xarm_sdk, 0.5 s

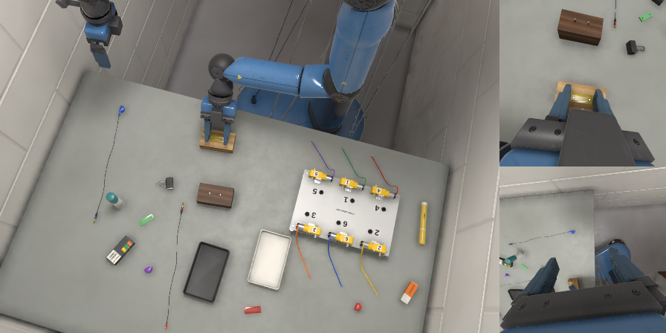R 582 -51 268, 8 3 -100, -43 -90 -6, 94. L 375 186 49, 27 53 -81, 90 -45 0, 44. Base. Camera 424 673 1322, -9 -28 -96, -96 29 0
right.set_servo_cartesian([581.8, -51.0, 267.5, -176.5, -3.6, -25.7])
right.set_gripper_position(850)
left.set_servo_cartesian([375.3, 186.4, 48.5, 179.7, -36.1, 63.7])
left.set_gripper_position(397)
base.move(0.0, 0.0, 0.0)

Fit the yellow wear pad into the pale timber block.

left.set_servo_cartesian([375.4, 186.4, 48.2, 179.7, -36.0, 63.7])
left.set_gripper_position(539)
